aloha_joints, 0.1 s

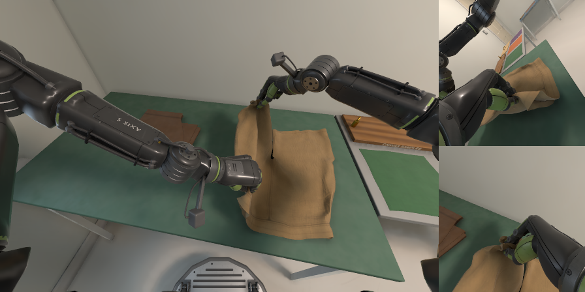R joints 91 46 -87 91 71 -49 65, 619 -143 968, 9 46 -88, 100 -7 7, 2, tips 15 26 124, 23 43 123, 6 43 124, -10 43 56, -22 41 51. L joints 112 22 -124 130 13 -20 80, 321 -84 893, 18 -30 -94, -5 95 -31, 0, tips 15 -39 125, 22 -51 126, 2 -48 126, -13 -47 122, -28 -49 109. Torso joints 342. Base. Head 0 48. Camera 102 -1 1309, 67 0 -75, 0 -100 0
[1.953, 0.384, -2.163, 2.268, 0.225, -0.354, 1.392, 0.00, 0.015, -0.039, 0.125, 0.022, -0.051, 0.126, 0.002, -0.048, 0.126, -0.013, -0.047, 0.122, -0.028, -0.049, 0.109, 1.593, 0.802, -1.518, 1.596, 1.247, -0.851, 1.134, 0.02, 0.015, 0.026, 0.124, 0.023, 0.043, 0.123, 0.006, 0.043, 0.124, -0.010, 0.043, 0.056, -0.022, 0.041, 0.051, 0.342, 0.000, 0.000, 0.000, -0.001, 0.839]

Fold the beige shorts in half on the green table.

[1.954, 0.384, -2.163, 2.268, 0.226, -0.354, 1.392, 0.00, 0.019, -0.074, 0.108, 0.019, -0.031, 0.117, 0.005, -0.038, 0.120, -0.013, -0.048, 0.122, -0.028, -0.050, 0.109, 1.594, 0.802, -1.518, 1.595, 1.247, -0.851, 1.133, 0.00, 0.018, 0.056, 0.113, 0.019, 0.032, 0.118, 0.004, 0.033, 0.117, -0.011, 0.043, 0.056, -0.021, 0.041, 0.051, 0.342, 0.000, 0.000, 0.000, 0.000, 0.839]
